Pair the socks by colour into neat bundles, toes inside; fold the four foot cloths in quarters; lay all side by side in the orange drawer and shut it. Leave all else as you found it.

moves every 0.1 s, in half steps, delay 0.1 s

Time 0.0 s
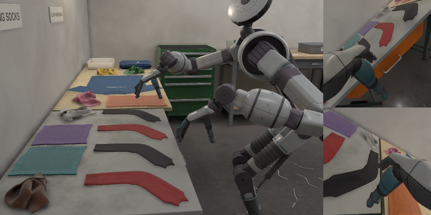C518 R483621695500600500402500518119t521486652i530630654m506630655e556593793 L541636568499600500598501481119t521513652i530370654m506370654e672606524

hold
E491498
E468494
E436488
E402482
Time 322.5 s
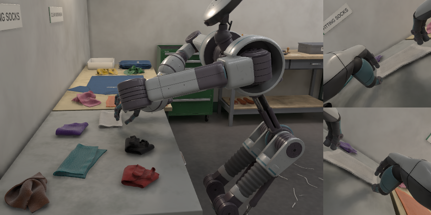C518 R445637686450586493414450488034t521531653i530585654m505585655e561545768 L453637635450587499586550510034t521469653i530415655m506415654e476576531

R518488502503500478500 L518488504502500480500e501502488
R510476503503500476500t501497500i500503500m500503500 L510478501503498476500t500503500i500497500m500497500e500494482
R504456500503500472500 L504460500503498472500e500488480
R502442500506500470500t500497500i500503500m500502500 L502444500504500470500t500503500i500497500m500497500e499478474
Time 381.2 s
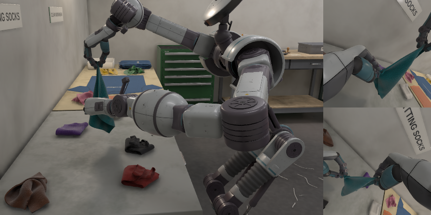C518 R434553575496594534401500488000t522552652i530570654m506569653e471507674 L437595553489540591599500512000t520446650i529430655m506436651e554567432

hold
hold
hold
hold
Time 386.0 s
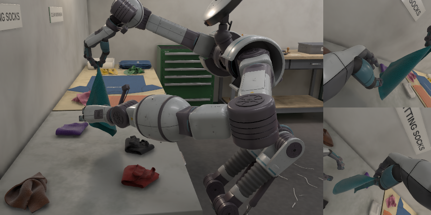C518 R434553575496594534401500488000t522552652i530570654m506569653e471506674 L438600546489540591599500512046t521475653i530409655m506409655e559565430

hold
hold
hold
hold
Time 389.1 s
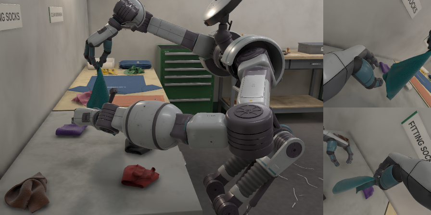C518 R434552575484595526414500449000t522552652i530570654m506568653e473513690 L433601537505541591600500495046t521475653i530409655m506409655e556574432

R500500502497470496500 L483502492502514500500
R500500502497470496500 L483502492500514500500
R500500502496470498500 L485502492500514500500
R502500502496470498500e508518531 L485502492500514500500
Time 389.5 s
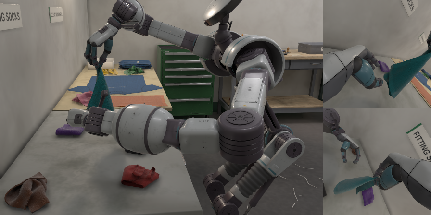C518 R434553575481596520427500431000t522552652i530570654m506568653e474518696 L430601535515541590599500484046t521475653i530409655m506409655e551578435

R500498502496472498500 L487502492500514500500
R500500502497472496500 L487500494500512500500
R500502502497472496500 L487500494500510500500
R500500500497474496500 L488502497500510500500
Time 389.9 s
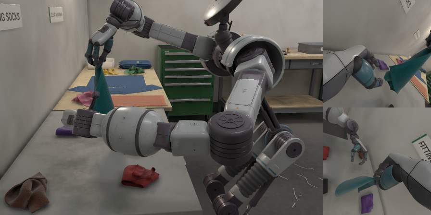C518 R435553575479597514444500417000t522552652i530570654m506568653e475523701 L427601533523540588597500474046t521475653i530409655m506409655e545580438

R500500500498478498500 L490502497500508500500
R500500502498480498500 L490502497
R500498502498482498500 L494500497500502500500
R500500502498484498500 L494500499
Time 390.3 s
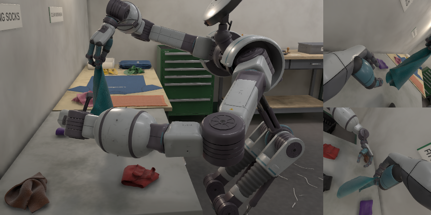C518 R434552575479597509458500409000t522552652i530570654m506568653e475526703 L425602532528540587595500470046t521475653i530409655m506409655e542581440

R500502500500484498500e501506506 L496500500
R500500500500484498500 L496500500
R500498500500484498500 L496500500
R500500500498486498500
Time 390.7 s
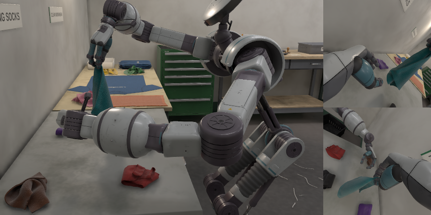C518 R435552575479598507470500405000t522552652i530570654m506568653e475528704 L425602532528540587595500470046t521475653i530409655m506409655e541582440

R500500500498490498500 L498500500
R500502500500492498500 L498500500
hold
R500500500500498500500
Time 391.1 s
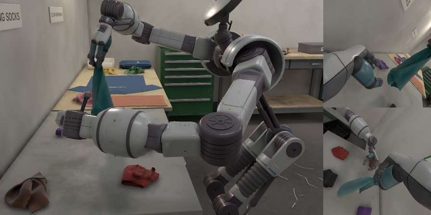C518 R434553575480598505477500403000t522552652i530570654m506568653e475530704 L424602532528540587595500470046t521475653i530409655m506409655e541582441

hold
hold
hold
hold
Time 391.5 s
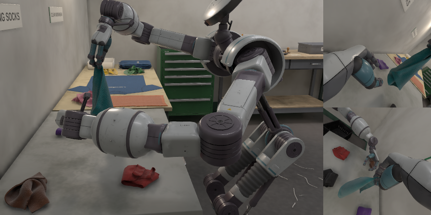C518 R435553575480598505477500403000t522552652i530570654m506568653e475530704 L424602532528540587595500470046t521475653i530409655m506409655e541582441

hold
hold
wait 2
L496488520496516500500t500499500i500502500m500502500e466488514
L493478539492530499500t500498500
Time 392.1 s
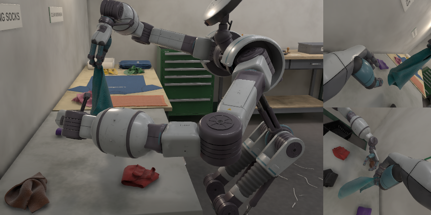C518 R435553575480598505477500403000t522552652i530570654m506568653e475530704 L424602532529541587595500469046t521475653i530409655m506409655e539581442

L492472549490534499500t501497500i500501500m500501500
L494478546490532499500t501494499i500502499m500501499
L499480542490530499500t500498500i500502500m500502500
L501482540492528499500t500498500m500502500
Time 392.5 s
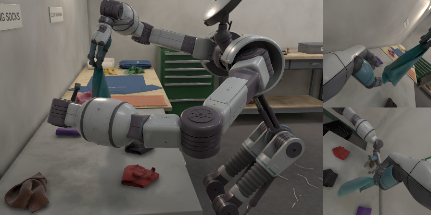C518 R434553575480598505477500403000t522552652i530570654m506568653e475530704 L424597542549546574585496447039t522470653i530411654m506411654e524578450

L502486536494522501500t500501500i500499500m500501500
L502488534494518501500t500500501i500502500m500502500
L504492531496514502500t500498500m500501500e472486519
L507494527498510500500t500500501i500500501
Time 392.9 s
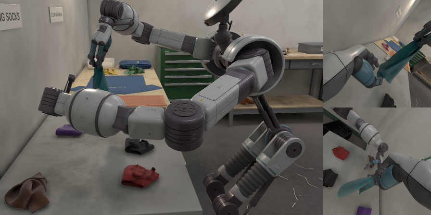C518 R434553575480598505477500403000t522552652i530570654m506568653e475530704 L425594549560549563575493434038t521471653i530412654m506413654e515576456

L509500523t500499500i500499500
L510500521t500501500i500501500m500501500
L512504520
L512506518
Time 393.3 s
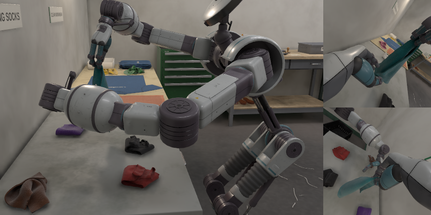C518 R434553575480598505477500403000t522552652i530570654m506568653e475530704 L427594554562549561573493432036t522470653i530413655m506414654e514576457

L514510516
L516512516
L516516516
L518518514
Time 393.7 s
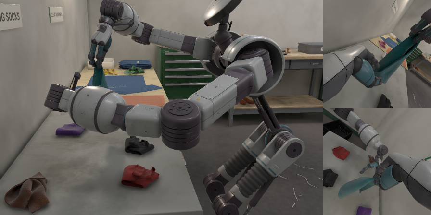C518 R434553575480598505477500403000t522552652i530570654m506568653e475530704 L430596558562549561573493432036t522471653i530414655m506414654e516578456

L521520513
L519520508
L511514505
hold
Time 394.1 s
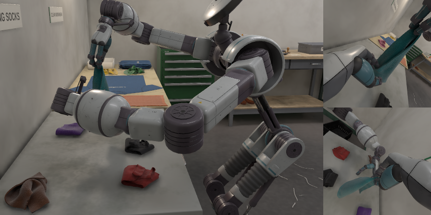C518 R435553575480598505477500403000t522552652i530570654m506568653e475530704 L434600560562549561573493432036t522471653i530414655m506414654e518580455

L500500500
hold
hold
hold
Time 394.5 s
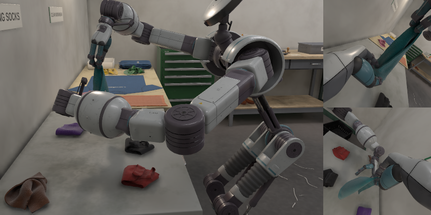C518 R434553575480598505477500403000t522552652i530570654m506568653e475530704 L434601560562549561573493432036t522471653i530414655m506414654e518580455

hold
hold
hold
hold
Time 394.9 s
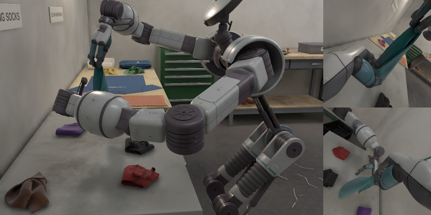C518 R434553575480598505477500403000t522552652i530570654m506568653e475530704 L434601560562549561573493432036t522471653i530414655m506414654e518580455

hold
hold
hold
hold
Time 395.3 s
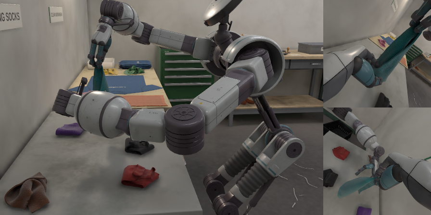C518 R434553575480598505477500403000t522552652i530570654m506568653e475530704 L434601560562549561573493432036t522471653i530414655m506414654e518580455

hold
hold
hold
hold
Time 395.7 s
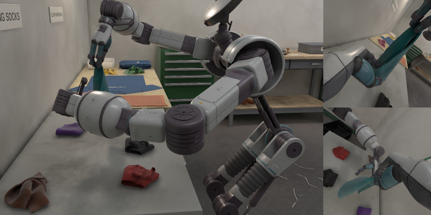C518 R434553575480598505477500403000t522552652i530570654m506568653e475530704 L434601560562549561573493432036t522471653i530414655m506414654e518580455

hold
hold
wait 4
L500496504t500497500i500502500m500502500
L501492506t500496499m500501500
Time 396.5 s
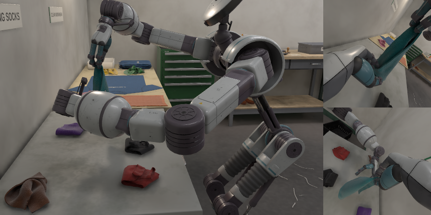C518 R434553575480598505477500403000t522552652i530570654m506568653e475530704 L434601560562549561573493432036t521471653i530414655m506414654e518580455

L501490508t500498500i500501500m500501500e496488500
L501490506t500496500i500503500m500504500
L500494504i500505500m500505500
L500496502t500496500
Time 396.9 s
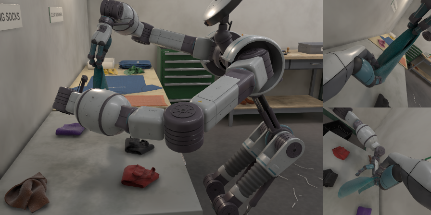C518 R434553575480598505477500403000t522552652i530570654m506568653e475530704 L434599562562549561573493432029t522466653i530417655m506417654e518579455

L500498502t500497499m500501499
Lt499500500m500501500
Lt499497500i500503500m500503500
Lt500497499i500503499m500501500
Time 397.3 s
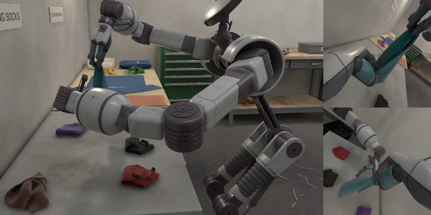C518 R434553575480598505477500403000t522552652i530570654m506568653e475530704 L434598562562549561573493432023t521464653i530421655m506420654e518579455

Lt501491498i500506498m500503499
Lt500499500i500501500m500501500
Lt500499500
Lt500496499i500503500m500502500
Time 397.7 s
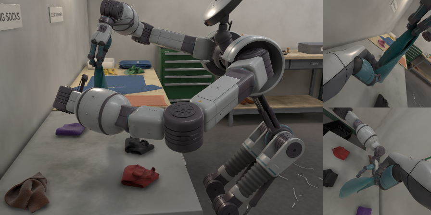C518 R434553575480598505477500403000t522552652i530570654m506568653e475530704 L434598562562549561573493432014t522459652i530425654m506423654e518579455

Lt501489497i500508498m500504499
hold
Li500505498m500503499
Lt500495499m500502499
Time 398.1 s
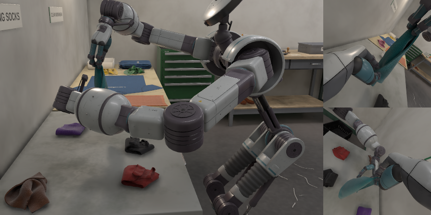C518 R434553575480598505477500403000t522552652i530570654m506568653e475530704 L434598562562549561573493432003t522451650i530430653m506426653e518579455

hold
Li499504499m500501500
Li499505499m500501500
Lt500495499m500502500
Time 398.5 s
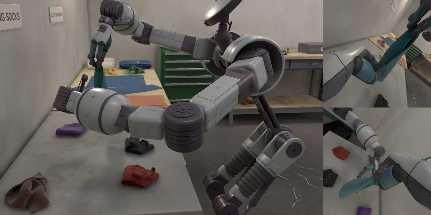C518 R434553575480598505477500403000t522552652i530570654m506568653e475530704 L434598562562549561573493432002t522450651i530429653m506428653e518579455

Li500506499
hold
Lt501493498i500507498m500502500
hold
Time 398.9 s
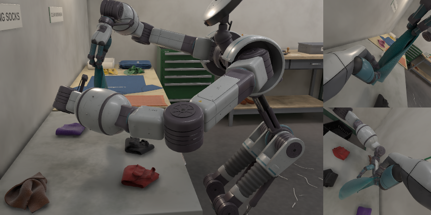C518 R434553575480598505477500403000t522552652i530570654m506568653e475530704 L434598562562549561573493432001t522451651i530430654m506429653e518579455

Li500507498m500502500
Lt501492498
hold
Li500508498m500502500
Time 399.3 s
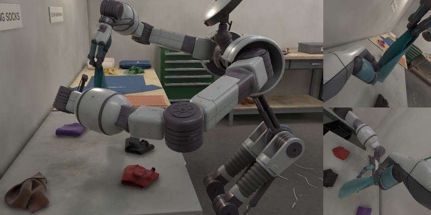C518 R434553575480598505477500403000t522552652i530570654m506568653e475530704 L434598562562549561573493432000t522451652i530430654m506431653e518579455

Lt500491497
hold
Lt500490497i499509497m500502500
hold
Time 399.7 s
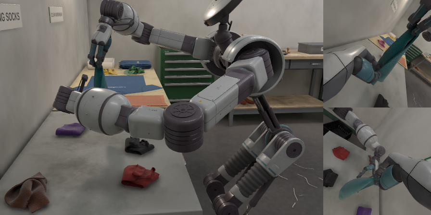C518 R434553575480598505477500403000t522552652i530570654m506568653e475530704 L434598562562549561573493432000t522451652i530431654m506432653e518579455

Lm500502499
Lt501489497i500510497m500502499
hold
Lm500502499
